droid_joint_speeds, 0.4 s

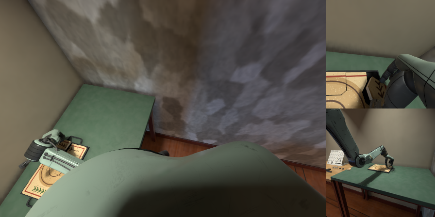R joints -29 18 88 -20 -74 33, 639 256 47, 0 0 -100, 100 -6 0, 30, tips 20 22 148, 19 89 150, 8 54 76, -14 52 67. Torso joints 744. Base. Camera 84 -42 849, 41 -33 -85, -62 -78 0

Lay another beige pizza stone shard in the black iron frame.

[0.00, -0.02, -0.05, 0.00, 0.06, 0.01, 0.87, 0.000, 0.000, 0.000, 0.000, 0.000, 0.000, 0.000, 0.000, 0.000, 0.000, 0.000, 0.000, 0.000, 0.000, 0.000, 0.000]
